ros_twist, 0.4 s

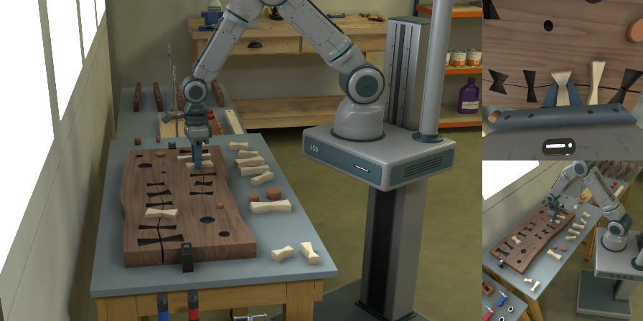R 486 -231 54, 0 0 -100, -28 -96 0, 20. Base. Camera 1357 1238 723, -54 -76 -36, -82 58 0

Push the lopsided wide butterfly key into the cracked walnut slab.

twist: {linear: {x: 0.002, y: -0.001, z: 0.024}, angular: {x: -0.01, y: 0.02, z: 0.00}}
gripper: {position: 0.033}
cmd_vel: {linear: {x: 0.000, y: 0.000}, angular: {z: 0.000}}
